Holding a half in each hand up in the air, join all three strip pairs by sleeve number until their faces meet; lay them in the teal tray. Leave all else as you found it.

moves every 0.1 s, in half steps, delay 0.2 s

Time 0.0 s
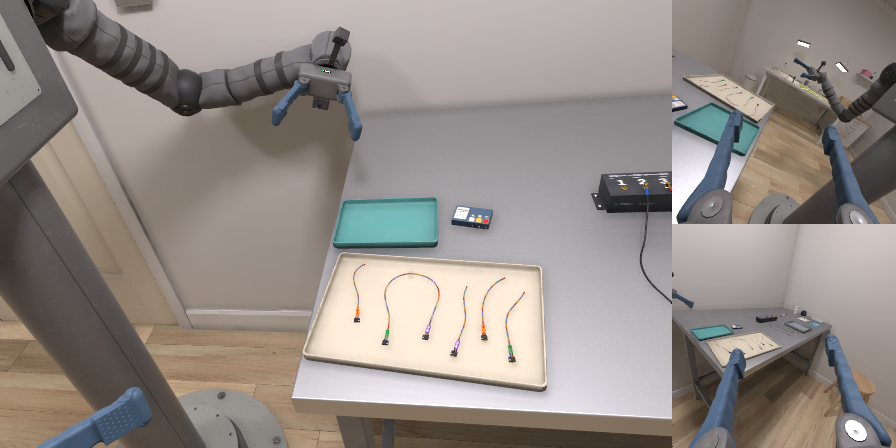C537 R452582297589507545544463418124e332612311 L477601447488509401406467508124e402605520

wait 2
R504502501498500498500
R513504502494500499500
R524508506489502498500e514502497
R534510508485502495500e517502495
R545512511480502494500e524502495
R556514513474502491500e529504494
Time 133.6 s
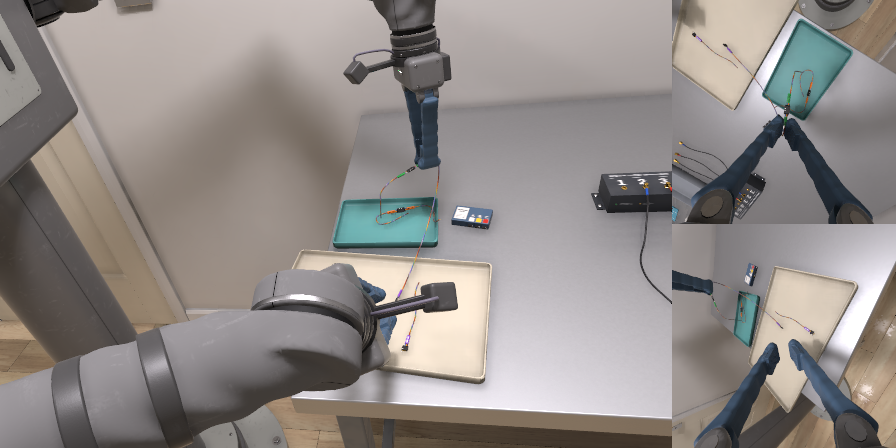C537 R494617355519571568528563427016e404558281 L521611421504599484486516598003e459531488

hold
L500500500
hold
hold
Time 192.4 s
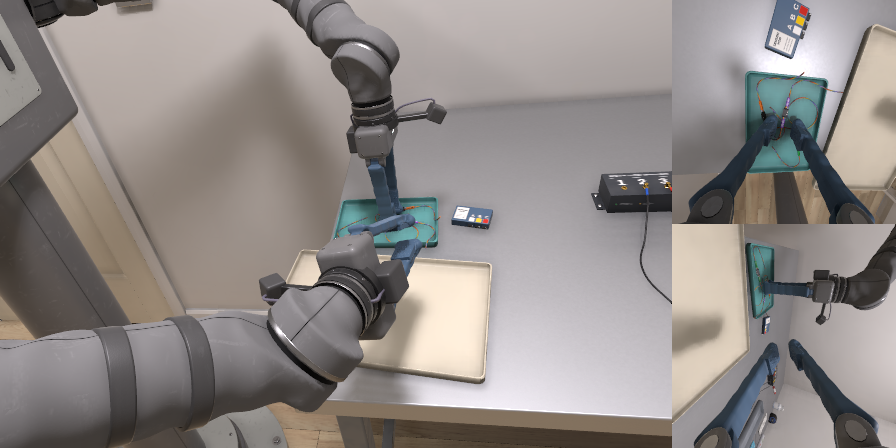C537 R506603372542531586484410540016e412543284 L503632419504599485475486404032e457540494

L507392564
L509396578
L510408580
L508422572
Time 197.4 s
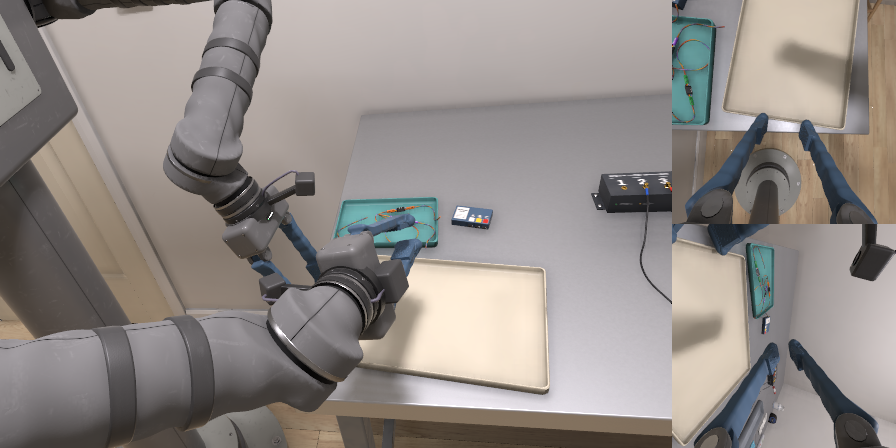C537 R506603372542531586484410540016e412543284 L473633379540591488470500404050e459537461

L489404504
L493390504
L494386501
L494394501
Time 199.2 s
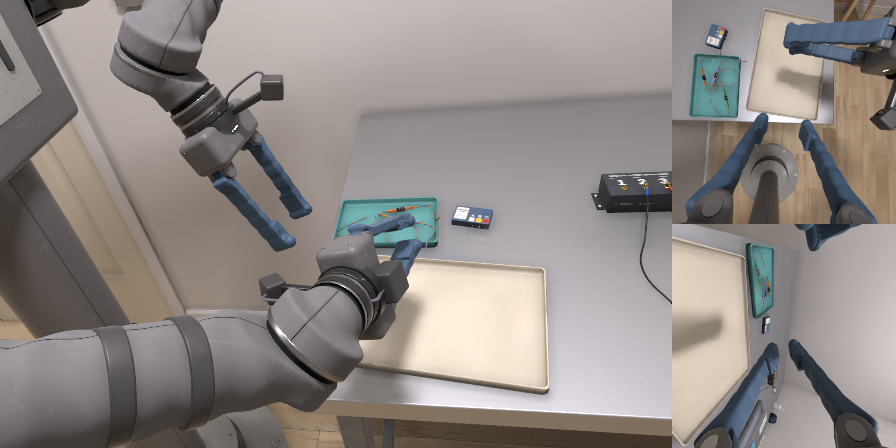C537 R506603372542531586484410540016e412543284 L470602380540591487470500404050e458516466

done
